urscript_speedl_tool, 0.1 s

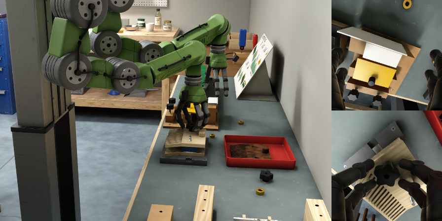R 99 533 1416, 0 100 0, 74 0 -67, 35, tips 19 -26 146, 18 26 147, -18 27 147, -18 -26 147. L 210 476 1689, 0 100 0, 20 0 -98, 126, tips 18 74 147, 18 -74 147, -18 -74 147, -18 74 147. Base. Camera 620, 0 32 95, 100 -1 0

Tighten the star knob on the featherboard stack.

speedl(in_tool([0.000, 0.000, 0.000, 0.00, 0.00, 0.00]), a=5) # right
rq_move(183) # right
set_thumb([0.000, 0.000, 0.000]) # right
set_index([0.000, 0.000, 0.000]) # right
set_middle([0.000, 0.000, 0.000]) # right
set_ring([0.000, 0.000, 0.000]) # right
speedl(in_tool([0.000, 0.000, 0.000, 0.00, 0.00, 0.00]), a=5) # left
rq_move(0) # left
set_thumb([0.000, 0.000, 0.000]) # left
set_index([0.000, 0.000, 0.000]) # left
set_middle([0.000, 0.000, 0.000]) # left
set_ring([0.000, 0.000, 0.000]) # left
set_base([0.000, 0.000, 0.00])
